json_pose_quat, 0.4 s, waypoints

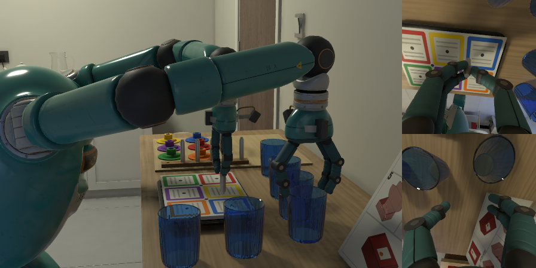R 586 -388 138, -1 3 -100, 97 25 0, 70, tips 0 -44 145, 12 43 146, -12 43 146. L 474 -153 110, -1 4 -100, 4 -100 -5, 2, tips 0 10 145, 12 -10 146, -12 -8 147. Base. Camera 294 -1209 436, 12 97 -22, 99 -13 -1
{"right": {"position": [0.586, -0.388, 0.138], "rotation": [0.011, -0.611, -0.792, -0.008], "gripper": 0.070, "thumb": [0.000, -0.044, 0.145], "index": [0.012, 0.043, 0.146], "middle": [-0.012, 0.043, 0.146]}, "left": {"position": [0.474, -0.153, 0.110], "rotation": [0.022, -1.000, -0.020, 0.005], "gripper": 0.002, "thumb": [0.000, 0.010, 0.145], "index": [0.012, -0.010, 0.146], "middle": [-0.012, -0.008, 0.147]}, "base": [0.000, 0.000, 0.000]}

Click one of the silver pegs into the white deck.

{"right": {"position": [0.586, -0.388, 0.139], "middle": [-0.012, 0.043, 0.147]}, "left": {"position": [0.485, -0.189, 0.103], "rotation": [0.023, -1.000, -0.002, 0.000], "gripper": 0.000, "thumb": [0.000, 0.002, 0.142], "index": [0.012, -0.003, 0.144], "middle": [-0.012, -0.001, 0.144]}}
